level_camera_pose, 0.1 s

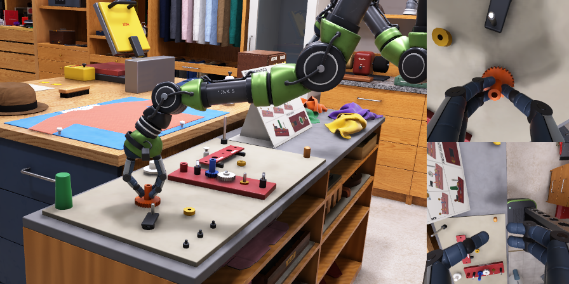R 384 156 1628, 5 100 -3, 88 -5 -47, 25, tips 0 -22 129, 12 21 131, -12 21 131. L -143 435 1100, 8 100 1, -99 8 -12, 7, tips 0 12 145, 12 -13 147, -12 -11 146. Base. Camera 480, 1 27 96, 100 -5 0
R596539657505600497588495453025t500500500i500500500m500500500 L464609525508600501401508488007t500500500i500500500m500500500 B500500500

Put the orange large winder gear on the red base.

R596539657505600497588494453025m500499500 L464606525508600501401508488000t500492497i500507497m500506497
